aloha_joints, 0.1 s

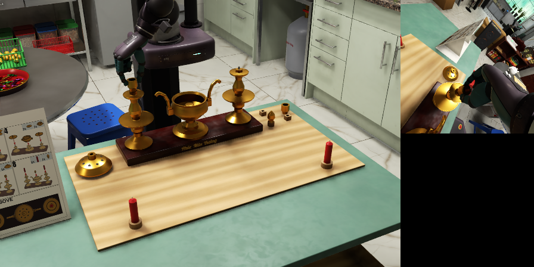R joints -27 22 -55 114 -24 38 81, 425 -229 260, 0 0 -100, 7 -100 0, 14, tips 15 26 125, 16 64 126, 7 45 70, -10 42 62, -22 41 56. Torso joints 728. Base. Camera 1680 -516 809, -80 32 -50, 38 92 -3
[-0.476, 0.386, -0.955, 1.986, -0.427, 0.665, 1.416, 0.15, 0.015, 0.026, 0.125, 0.016, 0.064, 0.126, 0.007, 0.045, 0.070, -0.010, 0.042, 0.062, -0.022, 0.041, 0.056, 0.728, 0.000, 0.000, 0.000]

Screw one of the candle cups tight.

[-0.476, 0.386, -0.954, 1.984, -0.426, 0.666, 1.416, 0.19, 0.014, 0.022, 0.124, 0.015, 0.069, 0.126, 0.007, 0.045, 0.069, -0.010, 0.042, 0.061, -0.021, 0.041, 0.055, 0.728, 0.000, 0.000, 0.000]
